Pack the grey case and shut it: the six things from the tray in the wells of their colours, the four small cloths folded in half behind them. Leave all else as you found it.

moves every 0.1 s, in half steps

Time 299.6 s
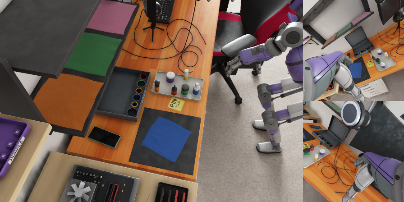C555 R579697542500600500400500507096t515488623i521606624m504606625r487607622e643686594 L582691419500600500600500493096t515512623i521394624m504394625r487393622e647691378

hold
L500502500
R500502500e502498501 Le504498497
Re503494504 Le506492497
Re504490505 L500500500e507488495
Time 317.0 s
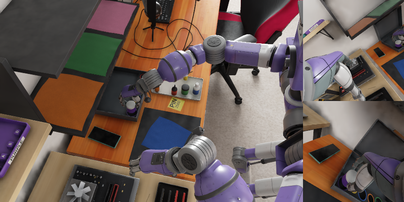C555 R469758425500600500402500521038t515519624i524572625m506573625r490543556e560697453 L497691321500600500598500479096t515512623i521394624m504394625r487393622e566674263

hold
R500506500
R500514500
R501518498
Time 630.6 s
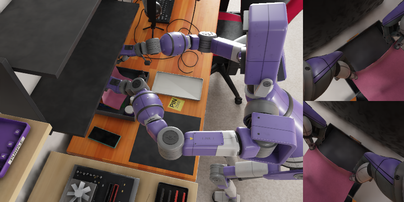C555 R446746481445583503417444505000t516543624i516558625m506545563r490543555e563733505 L437745439448583519578555472000t515456626i516442626m506455563r490457555e512714353

L489510503e500494509
R497502501
hold
hold
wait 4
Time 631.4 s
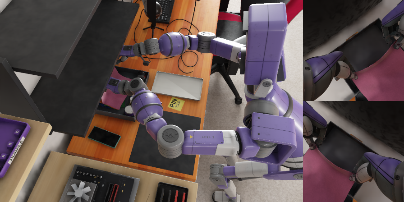C555 R445746481445584503417445505000t516543624i516558625m506545563r490543555e562733504 L436746440448584518579555472000t515456626i516442626m506455563r490457555e512713355

R500508500499500497500 L497506501
R497516501 L495512502499500497500
R497518501499500497500 L495516502
R500516500 L497516501499500497500
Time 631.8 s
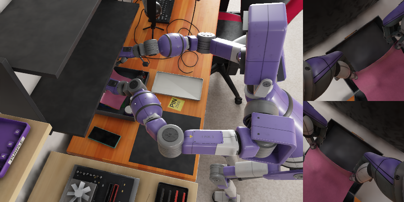C555 R445750482447585503416447505000t516543624i516558625m506545563r490543555e562734503 L435749440450584518579554471000t515456626i516442626m506455563r490457555e512714356

R508510498499500497500 L504510500499500497500
R516504495500500496500 L513504498497500496500
R518502496500500496500 L515500497498500495500
R518502496500500496500 L515502497498500495500
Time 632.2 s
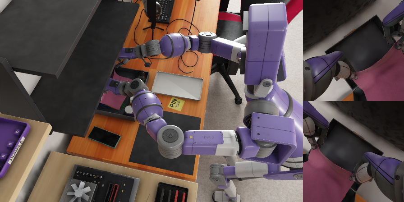C555 R448751481449586503414449506000t516543624i516558625m506545563r490543555e563734505 L438750440452586517581551471000t515456626i516442626m506455563r490457555e512714355

R521508495499500493500 L516508495498500495500
R522512494499500490500 L518512496498500492500
R523514495499500490500 L521514495496500491500
R523514495500500491500 L520514497496500491500
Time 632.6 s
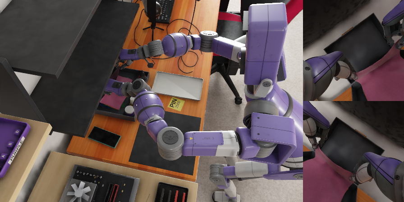C555 R453753480454589502411454506000t516543624i516558625m506545563r490543555e565734506 L442752439456589515583546470000t515456626i516442626m506455563r490457555e512714353

R520516497500500491500 L515516497498500492500
R514516496499500490500 L511516497498500492500
R511518497499500490500 L508516498496500491500e500494504
R511516497500500491500 L510516499497500489500e500492504
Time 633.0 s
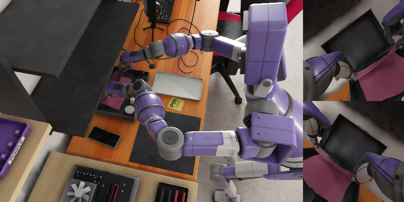C555 R457757479461592502408461506000t516543624i516558625m506545563r490543555e566734507 L445756438463592513587539469000t515457626i516442626m506455563r490457555e512714353

R513518498500500491500 L510516499499500490500
R513518498499500490500 L510520499498500492500
R510518499499500490500 L507518499497500494500
R508518498500500491500 L507518499498500492500
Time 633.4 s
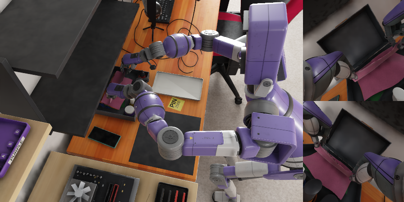C555 R459761478467595501406467506000t516543624i516558625m506545563r490543555e566734507 L447760438469594511589533468000t515457626i516442626m506455563r490457555e512715354

R506520497500500491500 L505520498498500492500
R506520497499500493500 L505520498498500492500
R507520499499500493500 L504520500497500494500
R507518499499500493500 L504518500497500494500
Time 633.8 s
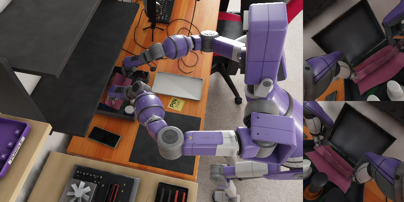C555 R461765478473596501404473506000t516543624i516558625m506545563r490543555e566734507 L448765437474596509590528468000t515457626i516442626m506455563r490457555e512716355

R504512500500500496500 L503512499
hold
R500500500
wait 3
Rt500509497
Rt500503498i501496498m500500502r500499502 Lt500494498i501507497m500500502r500501502
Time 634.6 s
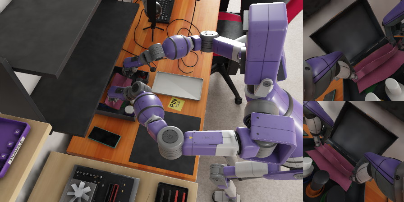C555 R462766478474597501404474506000t516543624i516558625m506545563r490543555e566734507 L449766437475596509591526467000t515457626i516442626m506455563r490457556e512716355

Rt500492500i500504500m500497505r500499505 Lt500507500i500498499m500500504r500501505
Rt500484500i499509500m500499509r500496507 L500500500499500497500t500512499i499492499m500502508r500504507
R498500499499500497500t499483501i498510501r500497507 Lt499518498i499490499m500501508r500503507
Rt500489500m500500505r500499506 Lt499514499i499492500r500501506
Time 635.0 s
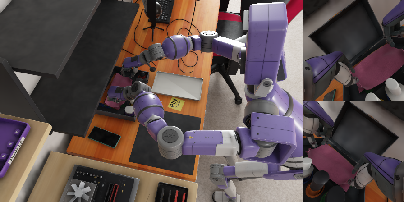C555 R461766478475597501403475507012t515528625i515566625m507544572r490539563e566734506 L449766437476597508591525467009t515469624i515434625m507457572r490461563e512716355

Rt500496500m500500502 Lt500508499
Rm500500502 Lt500502500m500500502
hold
hold
R500496500 L501496498
